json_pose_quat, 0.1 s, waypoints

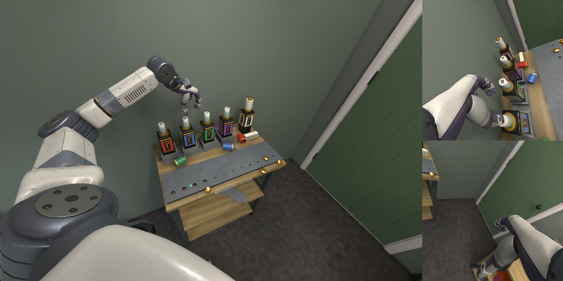R 427 -456 270, 0 0 -100, 100 0 0, 96, tips 15 -12 123, 21 106 124, 4 106 125, -13 107 122, -28 104 102. L 578 436 268, 0 0 -100, -99 13 0, 51, tips 15 -13 125, 24 -79 126, 6 -79 126, -10 -40 66, -21 -39 59. Base. Head 32 44. Camera 119 44 642, 61 38 -69, 53 -85 0
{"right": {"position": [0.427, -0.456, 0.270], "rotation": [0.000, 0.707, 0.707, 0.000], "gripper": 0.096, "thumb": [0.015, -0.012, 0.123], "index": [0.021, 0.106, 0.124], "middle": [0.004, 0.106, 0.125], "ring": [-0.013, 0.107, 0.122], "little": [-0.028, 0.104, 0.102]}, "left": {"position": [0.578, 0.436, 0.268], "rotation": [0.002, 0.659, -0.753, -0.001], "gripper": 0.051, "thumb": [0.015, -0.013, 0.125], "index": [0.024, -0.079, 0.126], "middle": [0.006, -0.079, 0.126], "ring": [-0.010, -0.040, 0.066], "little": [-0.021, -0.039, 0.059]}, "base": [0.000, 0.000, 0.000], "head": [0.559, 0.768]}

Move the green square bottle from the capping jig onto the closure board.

{"right": {"position": [0.427, -0.457, 0.270]}, "left": {"position": [0.597, 0.424, 0.268], "rotation": [0.000, 0.652, -0.758, -0.002], "gripper": 0.044, "thumb": [0.015, -0.015, 0.125], "index": [0.024, -0.078, 0.126], "middle": [0.006, -0.078, 0.126]}}
